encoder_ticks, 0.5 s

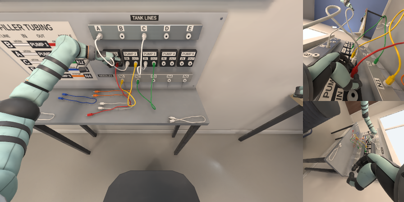R joints -5 75 55 113 151 -115 -24, 339 -444 1152, 45 -11 -88, 26 97 1, 0, tips 15 30 91, 16 48 92, 5 36 62. L joints 66 51 -31 70 131 -75 -55, 639 185 1076, 45 -31 -84, 1 94 -34, 13, tips 14 -22 90, 14 -57 92, 5 -37 58. Torso joints 251. Base. Head 0 43. Camera 136 -1 1373, 65 0 -76, 0 -100 0
1992,2903,2677,3331,3769,741,1778,0,15,30,91,16,48,92,5,36,62,2803,2630,1695,2842,3543,1193,1419,13,14,-22,90,14,-57,92,5,-37,58,251,0,0,2048,2048,2537

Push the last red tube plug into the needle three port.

1991,2905,2681,3330,3772,740,1780,0,15,30,91,16,48,92,5,36,63,2658,2843,1746,3078,3507,1316,1512,4,15,-27,90,15,-49,92,5,-37,62,249,0,0,2048,2048,2536
